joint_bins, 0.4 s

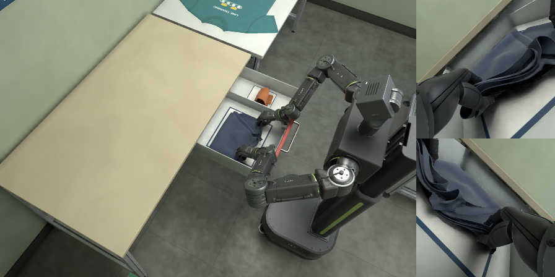R joints 71 52 -116 121 1 -56 101, 458 -147 703, 18 9 -98, 97 17 19, 1, tips 14 33 105, 18 48 104, 3 44 106, -10 41 103, -24 42 91. L joints 75 35 -118 116 8 -66 107, 471 68 708, 17 -8 -98, -97 14 -18, 4, tips 15 -32 104, 17 -50 104, 4 -49 105, -11 -46 102, -23 -47 92. Torso joints 622. Base. Camera 339 885 2158, 20 -48 -86, -89 -45 5

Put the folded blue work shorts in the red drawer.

128 128 128 128 129 128 128 0 128 128 128 128 128 128 128 128 128 128 128 128 128 128 128 129 128 127 128 130 129 128 0 128 128 128 128 128 128 128 128 128 128 128 128 128 128 128 128 128 128 128
